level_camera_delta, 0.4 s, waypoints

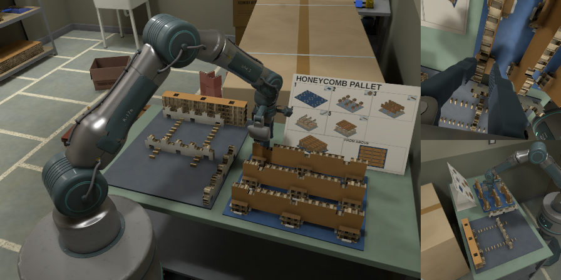R 157 746 1006, 4 100 8, -36 9 -93, 28. Base. Camera 872, -3 58 81, 100 5 0

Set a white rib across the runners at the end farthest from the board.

R358513543495499503500 B500500500
